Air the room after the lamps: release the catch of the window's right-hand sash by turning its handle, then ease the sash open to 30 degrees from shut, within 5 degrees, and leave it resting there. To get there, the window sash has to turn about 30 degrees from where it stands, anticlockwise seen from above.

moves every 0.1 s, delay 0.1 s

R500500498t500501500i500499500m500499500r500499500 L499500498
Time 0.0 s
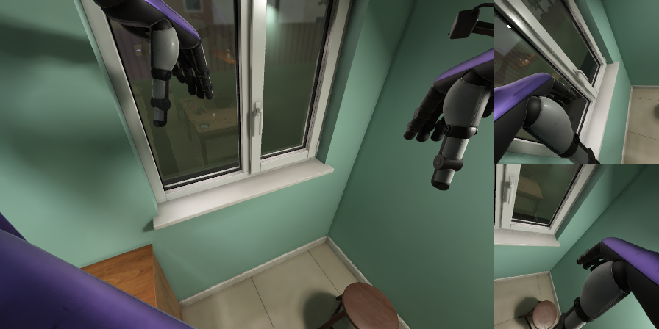C536 R604562349500600500536500593168t526481716i537682718m507683719r478684713l451681680e690518250 L462545381500600500465500406168t526519716i537318718m507317719r478316713l451319680e333471298

R501500499499500503500t500509501i500491501m500491500r500491500l500494504
R504502501498500509500t500513501i500486501m500488500r500488500l500491505
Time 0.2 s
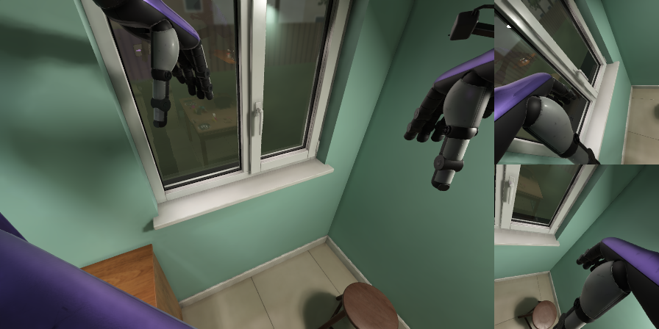C536 R604563349499600499535501594168t526485717i537678719m507680719r478681713l451679681e691519250 L462545381500600500465500406168t526519716i537318718m507317719r478316713l451319680e333471298

R511506505496500519500t500515501i500487500m500488500r500488500l500494503
R519512508493500531500t500513500i500489500m500488500r500488500l501496502
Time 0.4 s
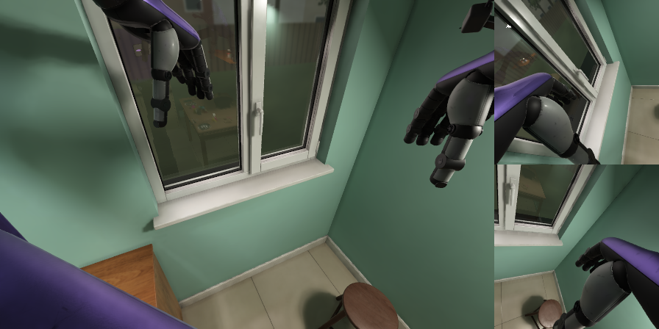C536 R605564350488599496535508594148t527495718i537667720m507671719r478672713l451673684e694524246 L462545381500600500465500406168t526519716i537318718m507317719r478316713l451319680e334472298

R521514511493500538500t500513500i500488500m500488500r500488500l501491504e525550465
R518513514496501539500t500513500i500488500m500488500r500488500l500488505e520550468
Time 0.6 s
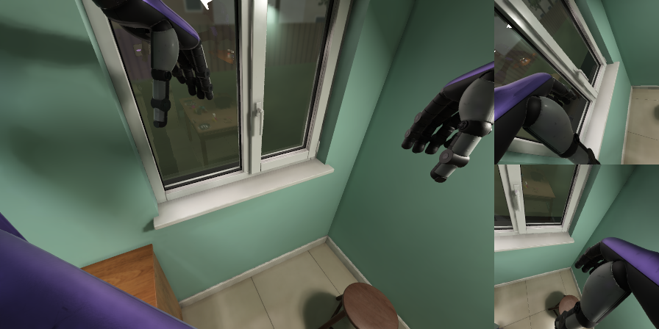C536 R607567352462592488529524593132t527504718i537660719m507663719r478663713l452667687e699534238 L462545381500600500464500407168t526519716i537318718m507317719r478316713l451319680e333472298

R512511515499502538500t500513500i500488500m500488500r500488500l500489504e514549475
R505510515500503535500t500512500i500488500m500488500r500488500l500489502e509550483
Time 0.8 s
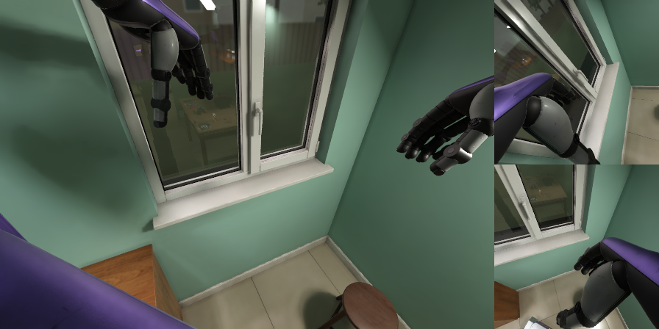C536 R607568355438577485520534592115t526512718i537652719m507655719r478656713l452658690e702543231 L462545381500600500465500407168t526519716i537318718m507317719r478316713l451319680e332472297

R500508516502503532500t500510500i500488500m500488500r500488500l500489501e504547491
R497508518503504530500t500510500i500488500m500488500r500488500l500488500
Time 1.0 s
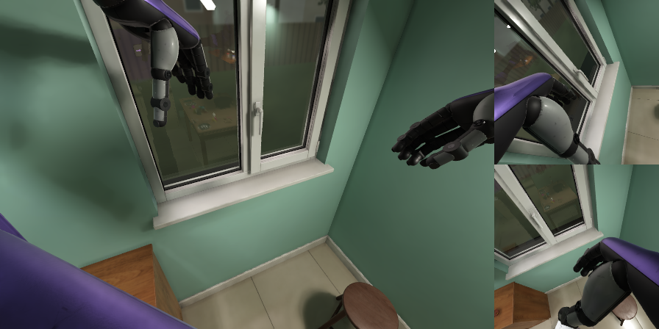C536 R607568359422561485512538592100t526519718i537644719m507647719r478648713l452651691e704552228 L462545381500600500464500407168t526519716i537318718m507317719r478316713l451319680e333472298

R496508519503504530500t500509500i500488500m500488500r500488500l500488500
R493509520502503529500t500509500i500488500m500488500r500488500l500489500
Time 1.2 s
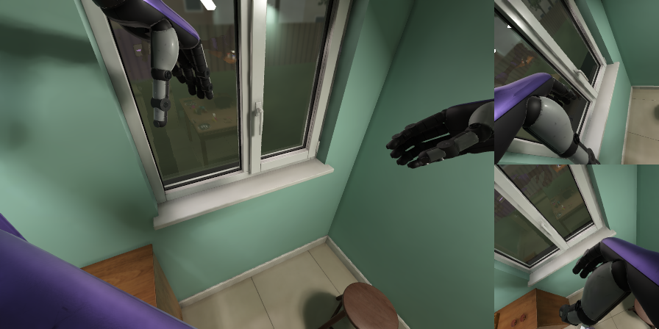C536 R605569363411543487504538593086t526525718i537636719m507639719r478640713l452642691e704562226 L462545381500600500464500407168t526519716i537318718m507317719r478316713l451319680e333472298

R487509523502503528500t500509500i500488500m500488500r500488500l500489500
R482509526503504528500t500509500i500495500m500488500r500488500l500489500
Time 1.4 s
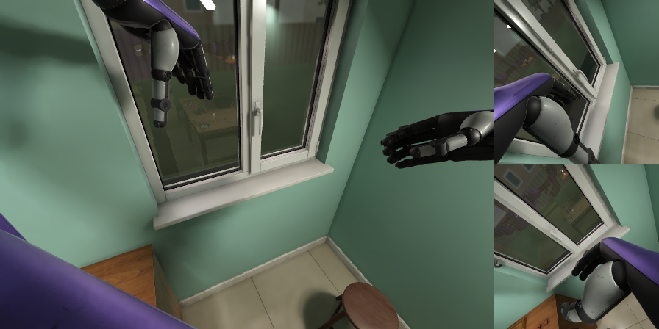C536 R602570368404524487497536593073t527531718i537628719m507631719r478632713l452635691e703571227 L462545381500600500465500407168t526519716i537318718m507317719r478316713l451319680e332472298

R478511529503505528500t500509500i500495500m500495500r500495500l500496500
R473513534503506528500t500498500i500499500m500499500r500496500l500496500e471564532
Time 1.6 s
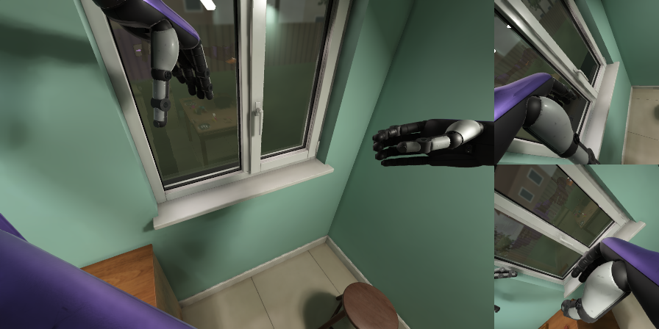C536 R598570375401505489491533594063t526536718i537626719m507625719r478625713l452629691e700583230 L462545381500600500465500407168t526519716i537318718m507317719r478316713l451319680e333472298

R467516540502507528500t500503499i500494499m500498499l500498500e461569538
R462518545502509525500t500501500i500499500m500497500l500498500e454570540
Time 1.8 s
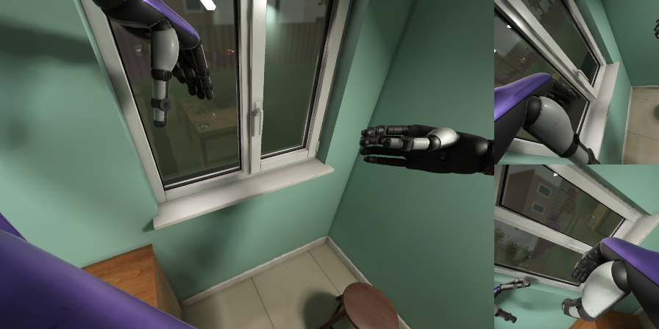C536 R591572384401485492488528595063t526535717i537624719m507626719r478624713l452628691e693597236 L462545381500600500465500407168t526519716i537318718m507317719r478316713l451319680e333472298

R457520547501511522500t500505500e448566540
R456519545501513516500t500501500i500501500m500501500 L498499498
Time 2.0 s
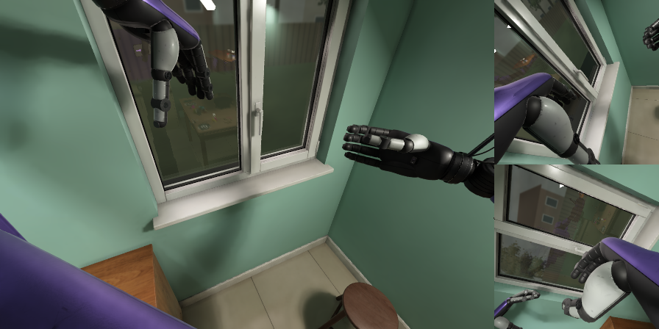C536 R583575394405470497489524596058t527538717i537623719m507623719r478624713l452628691e683610243 L462545381500600500465500406168t526519716i537318718m507317719r478316713l451319680e333471297

R459518542500515511500t500510498i500494499m500497499
R464516536499515507500t500501500i500499500m500499500
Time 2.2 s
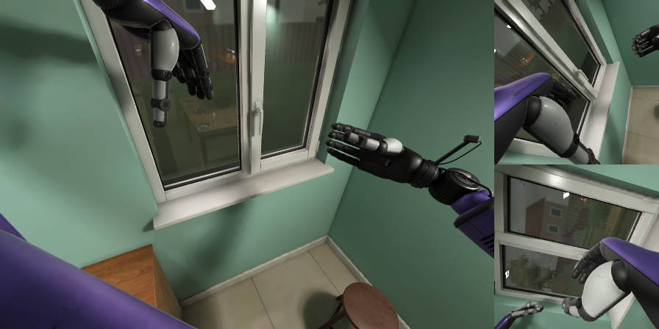C536 R575579404407462504496522597055t527541717i537621719m507623719r478624713l452628691e673621248 L462545381500600500465500406168t526519716i537318718m507317719r478316713l451319680e333471297

R469516531498515504500t500507500i500497500m500497500
R472514527498514502500t500497502i500503501m500501501
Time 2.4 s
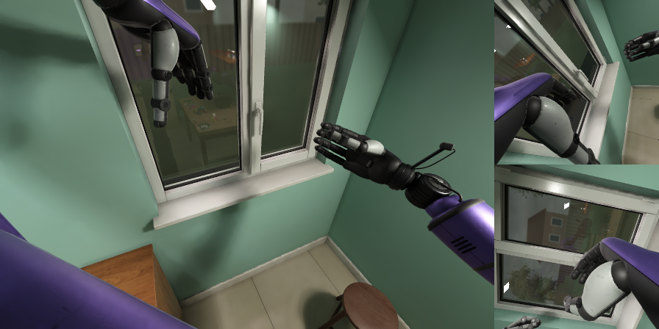C536 R568582412410459513504522598051t527543717i537620719m507622719r478624713l452628691e666626252 L462545381500600500465500406168t526519716i537318718m507317719r478316713l451319680e333471298

R474513525498513500500
R475512523498512498500t500496500i500503500
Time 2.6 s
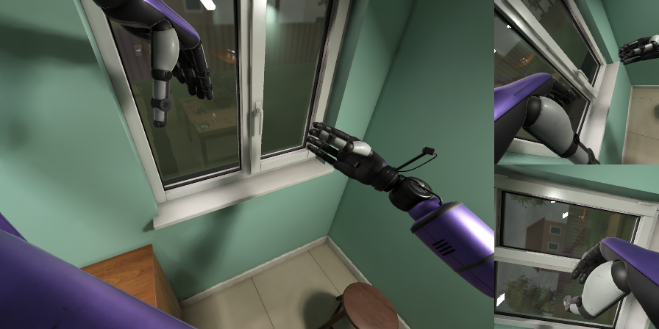C536 R563585418411459520512522597053t526542718i537622720m507622719r478624713l452628691e661629255 L462545381500600500465500406168t526519716i537318718m507317719r478316713l451319680e333471297

R477511522499512498500m500501500
R477512521499511497500
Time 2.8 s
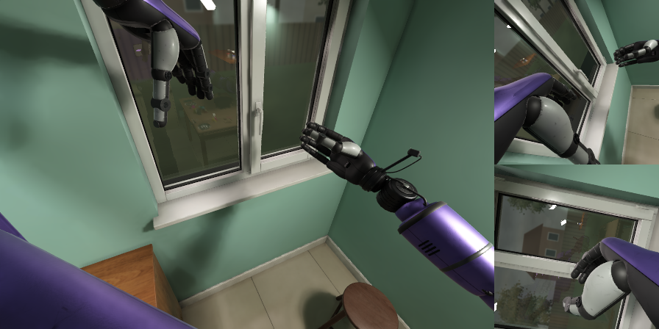C536 R559587424413460527520521596055t527541718i537623719m507623720r478624713l452628691e657631258 L462545381500600500465500406168t526519716i537318718m507317719r478316713l451319680e333471298

R477513521499511497500
R478510521499511497500
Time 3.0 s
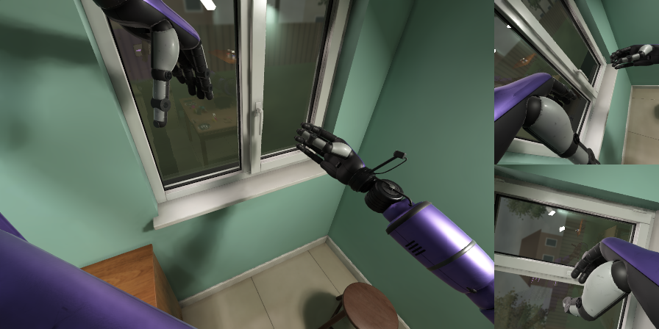C536 R554591429414462534528520594056t527541717i537623719m507623719r478624713l452628691e654631261 L462545381500600500465500406168t526519716i537318718m507317719r478316713l451319680e333471298

R476511520499511496500
R477510520499512495500e485484530
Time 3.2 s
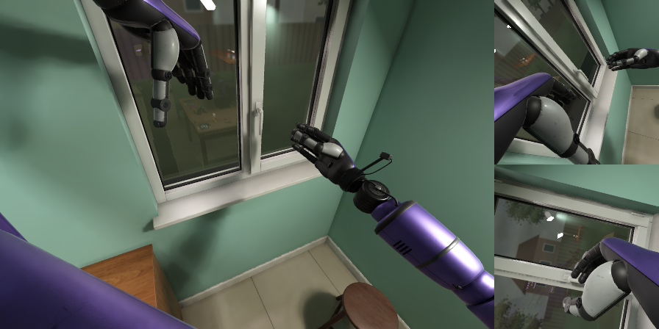C536 R550593434416464540536520591056t527541717i537623719m507623719r478624713l452628691e650631265 L462545381500600500465500406168t526519716i537318718m507317719r478316713l451319680e333471297

R477511520499512494500e484482532
R478511521500511494500e482479534
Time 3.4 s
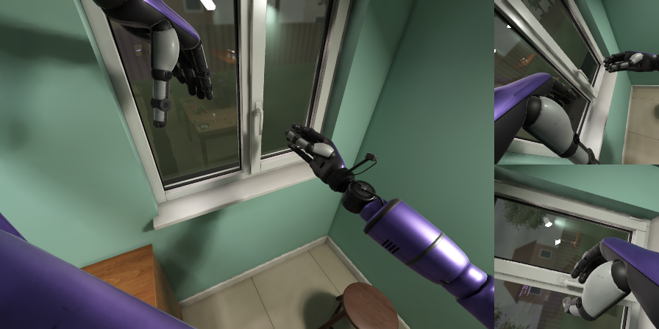C536 R546596440419466548545518588056t527541717i537623719m507623719r478624713l452628691e648628270 L462545381500600500465500406168t526519716i537318718m507317719r478316713l451319680e333471298

R476512521499511494500e479478536
R477512522499511493500e473482535
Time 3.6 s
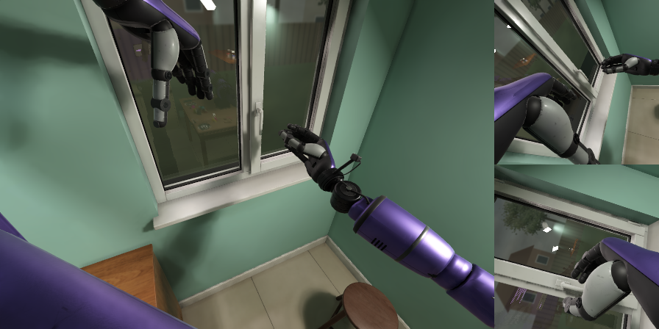C536 R541599445422469554552515584056t527541717i537623719m507623719r478624713l452628691e644624276 L462545381500600500465500406168t526519716i537318718m507317719r478316713l451319680e333471297

R475513521499511492500e472478536
R476511521500511492500e471472538
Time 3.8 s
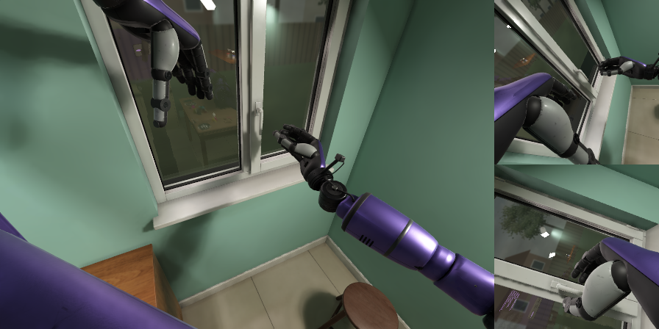C536 R537603450425473560560512579056t527541717i537623719m507623719r478624713l452628691e640621282 L462545381500600500465500406168t526519716i537318718m507317719r478316713l451319680e333471297

R477510520500510493500e467474536
R479510519499509493500e463484529
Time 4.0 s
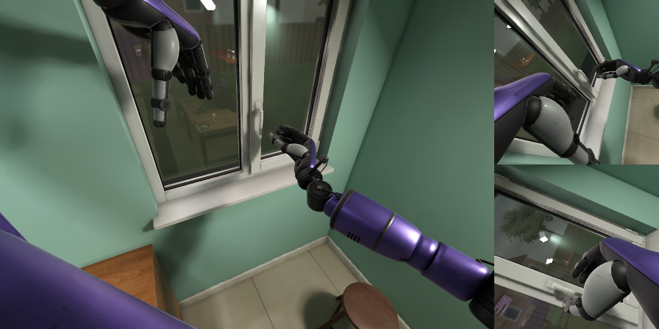C536 R532605455429475566566508574056t527541717i537623719m507623719r478624713l452628691e634616289 L462545381500600500465500406168t526519716i537318718m507317719r478316713l451319680e333471298

R481510517499509493500e461493523
R484508514499508494500
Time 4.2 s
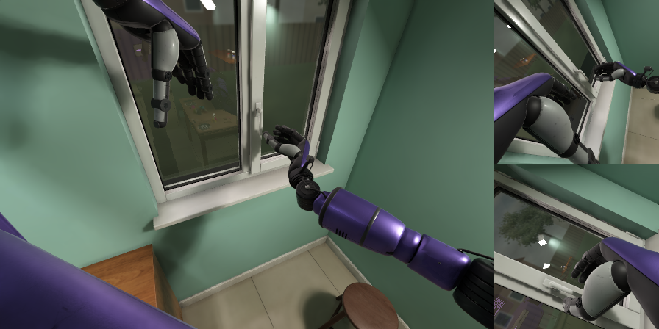C536 R528608460432478570571504570056t527541717i537623719m507623719r478624713l452628691e627615292 L462545381500600500465500406168t526519716i537318718m507317719r478316713l451319680e333471297

R486507510499506495500
R490504507499504496500
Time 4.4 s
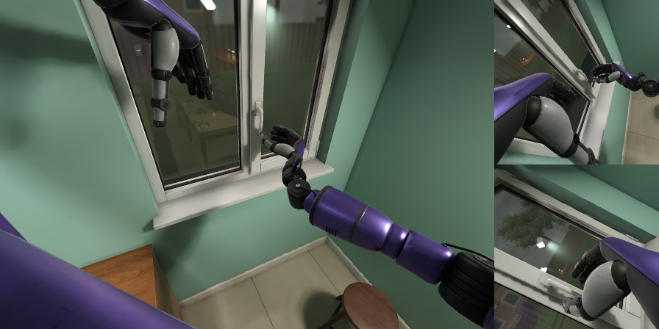C536 R526609463435481573574501567056t527541717i537623719m507623719r478624713l452628691e622615295 L462545381500600500465500406168t526519716i537318718m507317719r478316713l451319680e333471297

R494502504499503498500
R497500501
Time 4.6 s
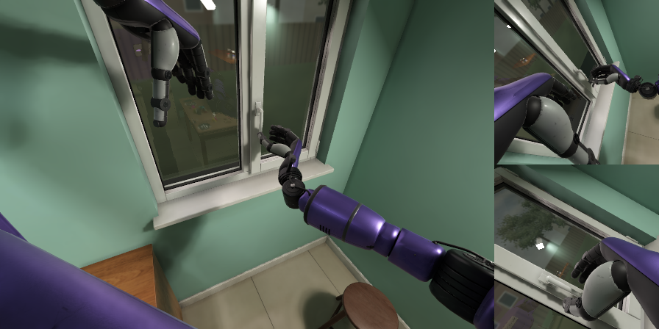C536 R525610464436482575576500565056t527541717i537623719m507623719r478624713l452628691e619614296 L462545381500600500465500406168t526519716i537318718m507317719r478316713l451319680e333471297

hold
hold
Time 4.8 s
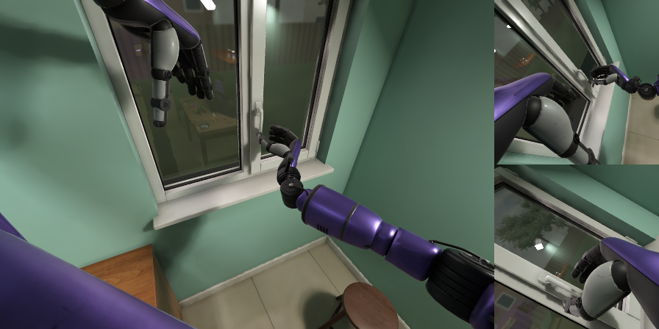C536 R524611464436482575576500565056t527541717i537623719m507623719r478624713l452628691e618615296 L462545381500600500465500406168t526519716i537318718m507317719r478316713l451319680e333471297

hold
hold
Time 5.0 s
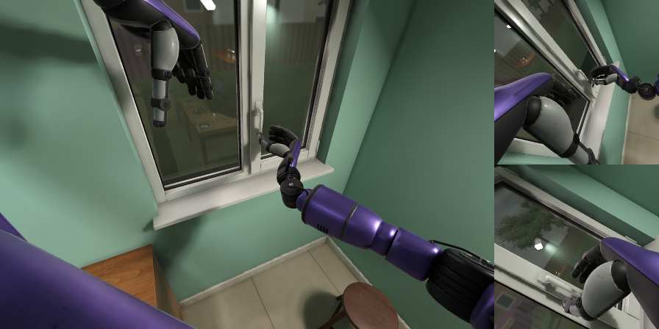C536 R524611464436482575576500565056t527541717i537623719m507623719r478624713l452628691e618615296 L462545381500600500465500407168t526519716i537318718m507317719r478316713l451319680e333471298

R499498498
R499497497
R499497496
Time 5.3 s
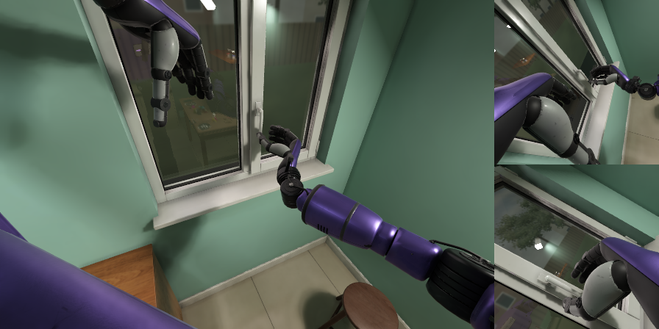C536 R524610464436482575576500565056t527541717i537623719m507623719r478624713l452628691e619614296 L462545381500600500465500406168t526519716i537318718m507317719r478316713l451319680e333471297

hold
hold
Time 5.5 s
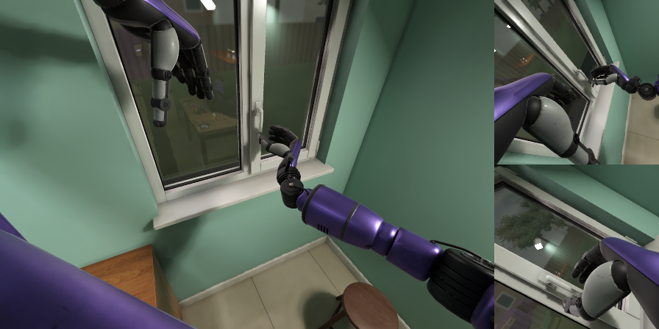C536 R524610464436483575576500565056t527541717i537623719m507623719r478624713l452628691e619614296 L462545381500600500465500407168t526519716i537318718m507317719r478316713l451319680e333471298

hold
R498499503t500504500i500496500m500495500r500496500l500496500
R496499507r500495500
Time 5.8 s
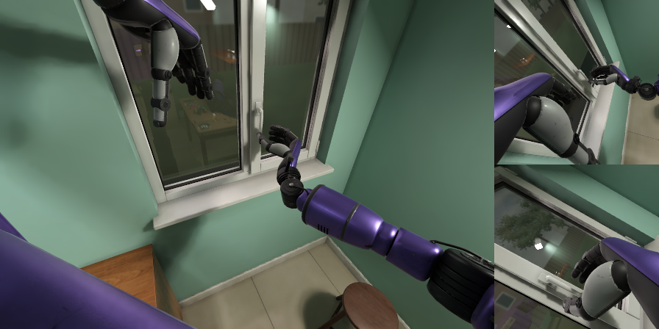C536 R524610464436482575576500565056t527541717i537623719m507623719r478624713l452627691e618614296 L462545381500600500465500406168t526519716i537318718m507317719r478316713l451319680e333471298

R494499511t500504500i500496500m500495500r500495500l500495500
R492500515500500499500t500503500i500496500m500494500r500495500l500495500e474486515
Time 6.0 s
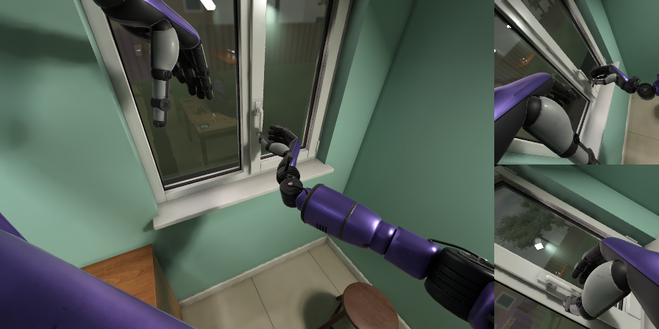C536 R523610466436482575576500565048t527544717i537620719m507619719r478619713l452624691e615614298 L462545381500600500465500406168t526519716i537318718m507317719r478316713l451319680e333471298

R492500516t499503500i500496500r500495500l500495500e473478519
R492499516t499503500i500496500m500494500r500495500l500495500e472474520
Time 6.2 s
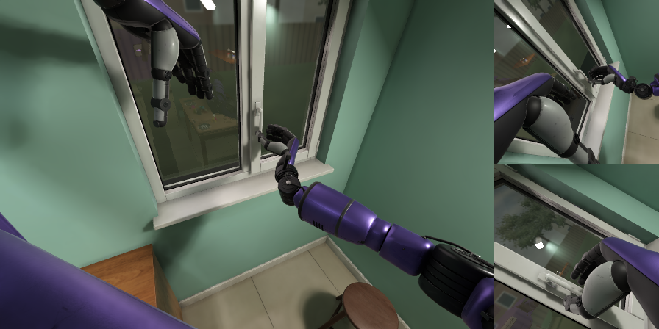C536 R522611470436481574576499565044t527546717i537617719m507615720r478617713l452621691e612610301 L462545381500600500465500406168t526519716i537318718m507317719r478316713l451319680e333471298

R493499514t500503500i500496500m500494500r500495500l500495500e472476518
R494497513t500504500i500496500m500494500r500495500l500495500e472482514
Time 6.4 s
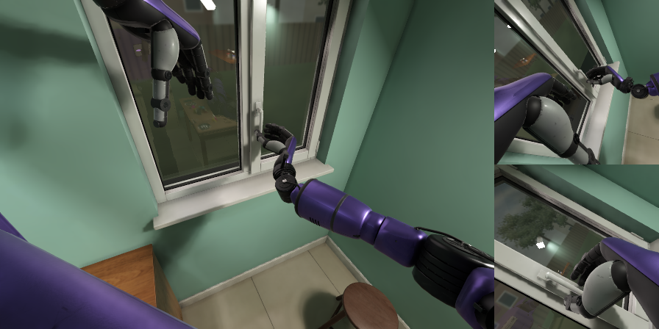C536 R520612474435481574575499566039t526548717i537615719m507612720r478613713l452618691e608606304 L462545381500600500465500406168t526519716i537318718m507317719r478316713l451319680e333471297

R495496510t500504500i500496500m500494500r500495500l500494500
R495497507t500504500i500496500m500494500r500495500l500494500
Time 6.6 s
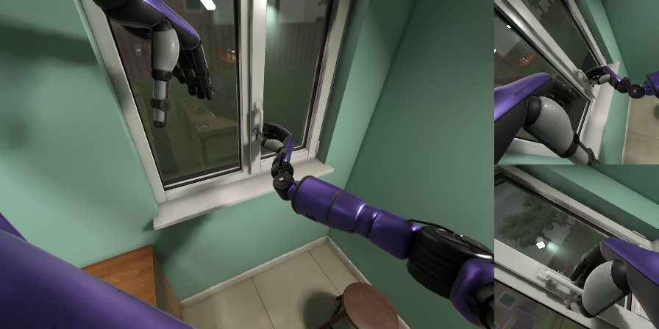C536 R519611477435481574575499566033t526550717i537612719m507608720r478610713l452614691e605603305 L462545381500600500465500406168t526519716i537318718m507317719r478316713l451319680e333471297

R497498504t500504500i500496500m500494500r500495500l500494500
R498498502t500504500i500495500m500494499r500495500l500494500
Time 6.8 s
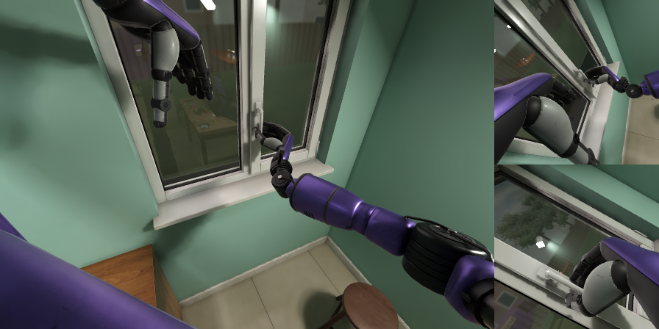C536 R518611479436482574576499565028t526552717i537609719m507604720r478607713l452610691e603603306 L462545381500600500465500406168t526519716i537318718m507317719r478316713l451319680e333471297

Rt500504500i500495500m500494499r500495500l500494500
Rt500504500i500495500m500495500r500495500l500494500
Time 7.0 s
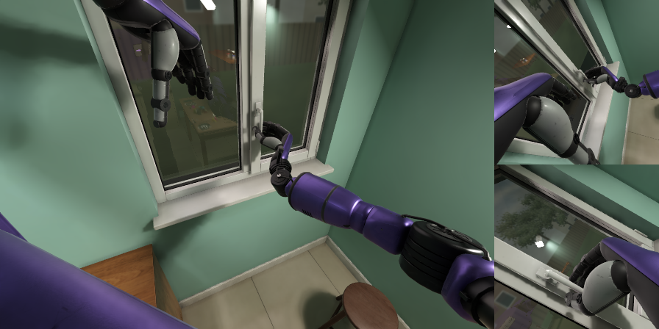C536 R517611480436482574576500565022t527555717i537606719m507600719r478603713l452606691e602603306 L462545381500600500465500406168t526519716i537318718m507317719r478316713l451319680e333471297

R499498498t500504500i500495500m500501500r500495500l500494500
Rt500504500i500495500r500495500l500494500
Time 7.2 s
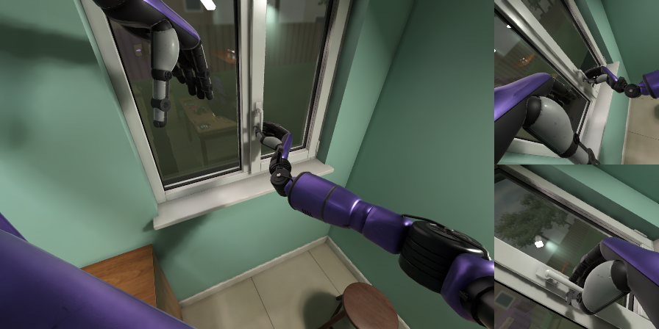C536 R518611480436483575576500565017t527557717i537603719m507598720r478600713l451602691e602603306 L462545381500600500465500407168t526519716i537318718m507317719r478316713l451319680e333471298

Rt500505500i500495500r500495500l500494500
Rt500505500i500499500r500495500
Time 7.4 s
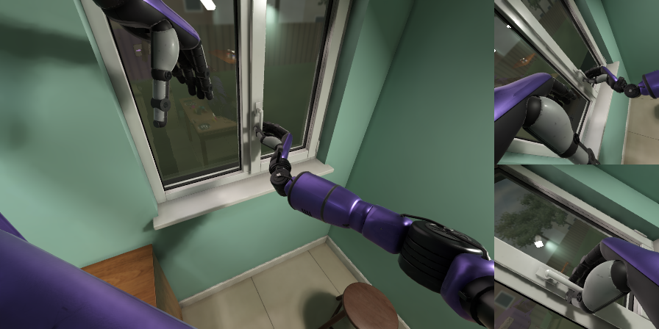C536 R517611480436483575576500565014t527560717i537601720m507600719r478597713l451598691e602603306 L462545381500600500465500406168t526519716i537318718m507317719r478316713l451319680e333471298

Rt499505500r500499500
Rt499495500i500508500m500506500r500512500l500513500
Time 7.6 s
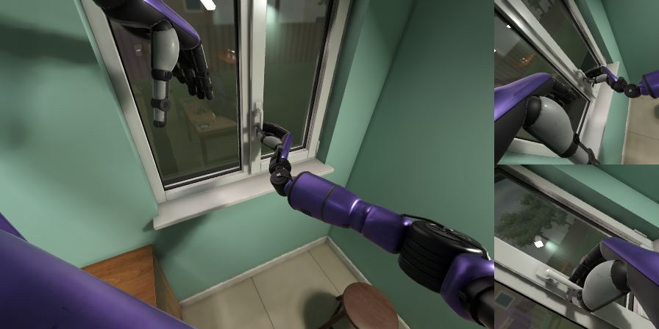C536 R517611480436483575576500565012t527562718i537600720m507600719r478595714l451595691e602603306 L462545381500600500465500406168t526519716i537318718m507317719r478316713l451319680e333471297

R499498498t499494499i500508499r500515500
Rt500493499r500512499l500512500
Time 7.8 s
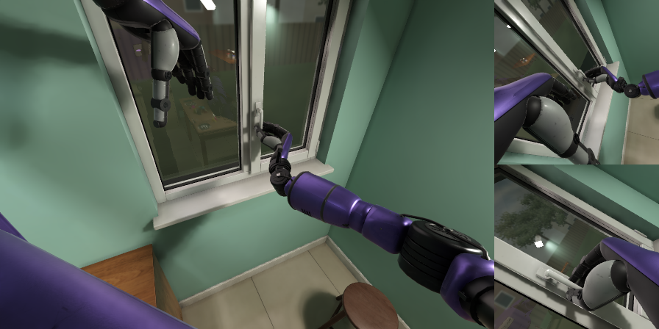C536 R517611480436483575576500565017t526560718i537604720m507604719r478602713l451603691e602603306 L462545381500600500465500407168t526519716i537318718m507317719r478316713l451319680e333471298

R499498499t500498500i500501500r500503499l501505500
R499497499r500499500
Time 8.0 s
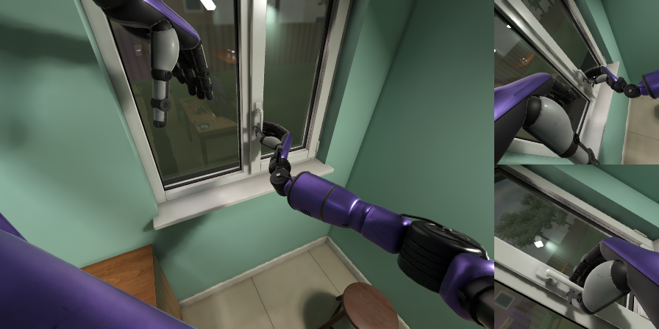C536 R517611480436483575576500565024t526556717i537608719m507606719r478610713l451609691e601602306 L462545381500600500465500406168t526519716i537318718m507317719r478316713l451319680e333471298

Rr500498500
Rt500501500i500499500
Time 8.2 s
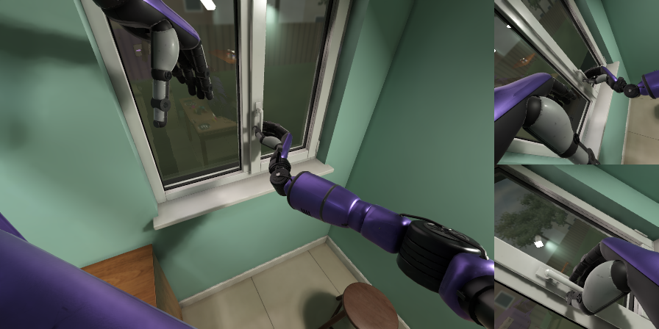C536 R517611481436483575576500565024t526556717i537607719m507606719r478609713l452611691e601602306 L462545381500600500465500406168t526519716i537318718m507317719r478316713l451319680e333471297

R499498497
hold
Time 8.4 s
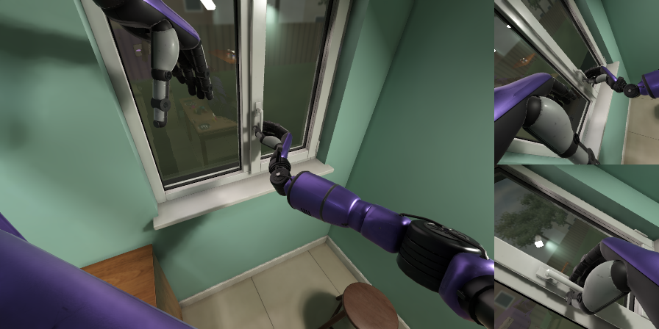C536 R517611481436483575576500565023t526557717i537607719m507606719r478608713l452611691e601602306 L462545381500600500465500407168t526519716i537318718m507317719r478316713l451319680e333471298

R500498498501500498500t500504500i500495500m500495500r500495500l500494500
R503498499503500494500
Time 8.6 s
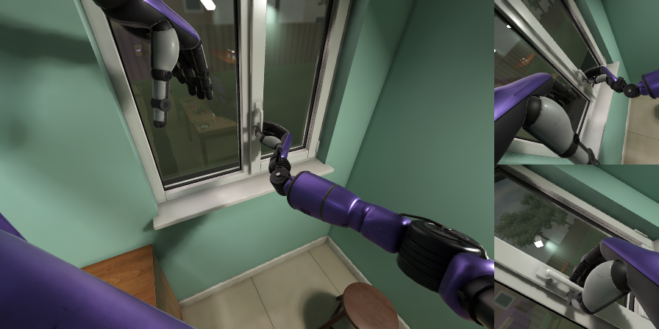C536 R517611481436483575576499565021t526558717i537606719m507605719r478607713l452609691e601602306 L462545381500600500465500406168t526519716i537318718m507317719r478316713l451319680e333471298

R508496501506500488500t500504500i500495500m500495500r500495500l500494500
R515494503509500481500t501500500i500495500m500495500r500495500l500494500
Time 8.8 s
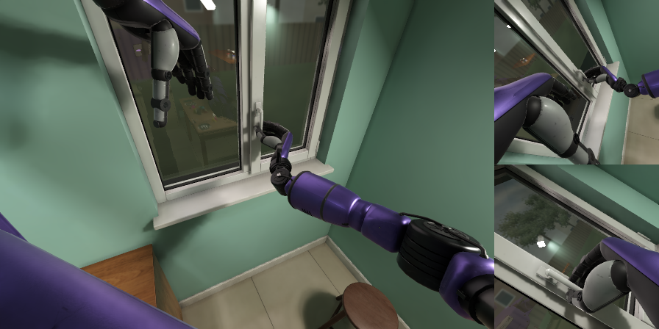C536 R518611481435485574576490565017t526558718i537602719m507601719r478603713l452605691e601601307 L462545381500600500465500406168t526519716i537318718m507317719r478316713l451319680e333471298

R521491505511500475500t500501500i500495500m500495500r500495500l500494500
R526488507513500471500i500495500m500495500r500495500l500494500e490486507
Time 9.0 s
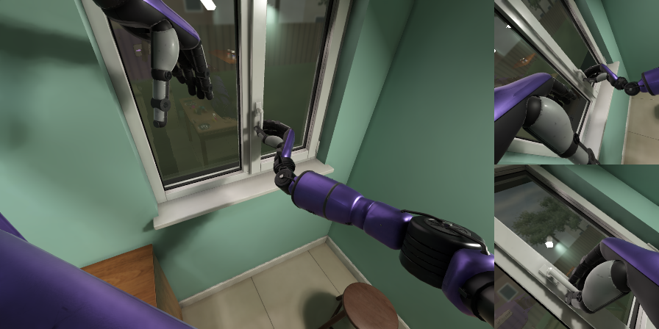C536 R521610482432491573572471563023t528549720i537598720m507598719r478599713l452600692e603598308 L462545381500600500465500406168t526519716i537318718m507317719r478316713l451319680e334471298

R529485507513501470500i500495500m500495500r500495500l500495500e490489507
R531484507513501469500i500494500m500495500r500495500e490489507
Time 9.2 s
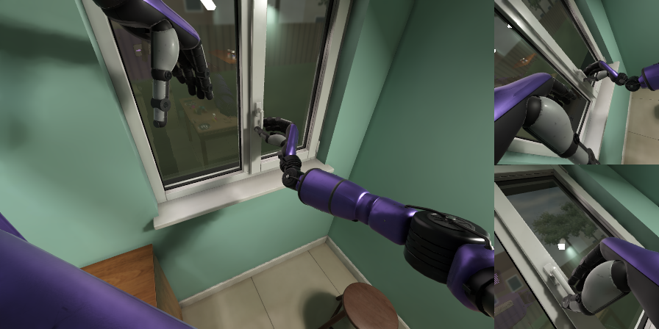C536 R523608484430499572562449560033t532535722i537596720m507595719r478596713l452597692e605596309 L462545381500600500465500406168t526519716i537318718m507317719r478316713l451319680e334471298

R533481507514502469500t495528495i500499499m500500499r500494500l500497500e488488506
R536478507514502470500t493541493i500497498m500500499r500496500e488484508
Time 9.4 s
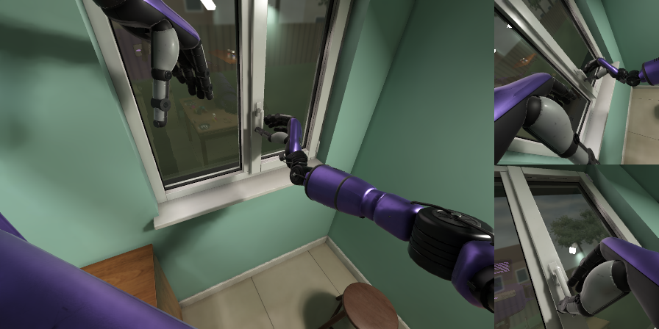C536 R526605485431508572548430554038t536528722i537592719m507593719r478593713l452595692e607594309 L462545381500600500465500407168t526519716i537318718m507317719r478316713l451319680e334471298

R535475506514502472500t493554489i499493496m500498498e486480509
R532470505513501473500t494563485i499488495m500494497e487477510
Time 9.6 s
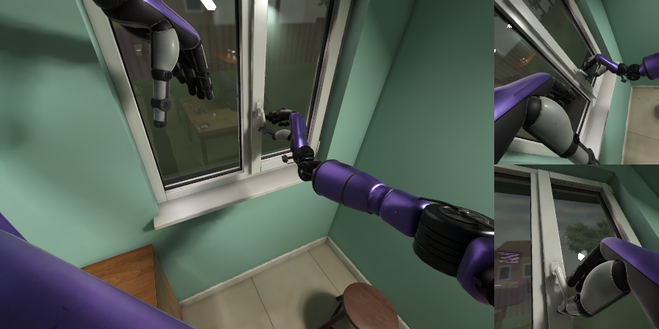C536 R529602487434515574532417546035t536529722i536590717m507593718r478591713l452594692e609590310 L462545381500600500465500407168t526519716i537318718m507317719r478316713l451319680e334472298

R526466502512501474500e489477510
R519461500512501476500e486475510
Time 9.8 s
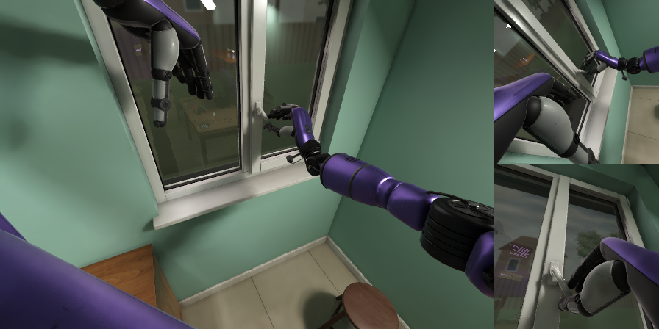C536 R534599488438522576514409538017t534542721i536583714m507588716r478591713l452594692e613586310 L462545381500600500465500407168t526519716i537318718m507317719r478316713l451319680e333471297

R509461496512500478500i500499500e483476511
R505462495511500480500e484477509
